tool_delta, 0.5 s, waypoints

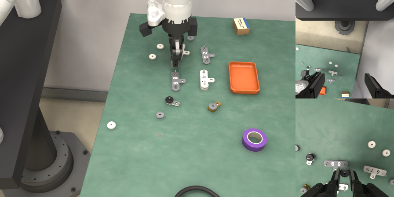R 57 657 752, 0 100 0, -3 0 100, 21. L -113 407 950, 0 100 0, -3 0 100, 85. Camera 730, -2 74 67, 100 3 0

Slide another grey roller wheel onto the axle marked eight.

R498499506500499500490 L500500500500500500500
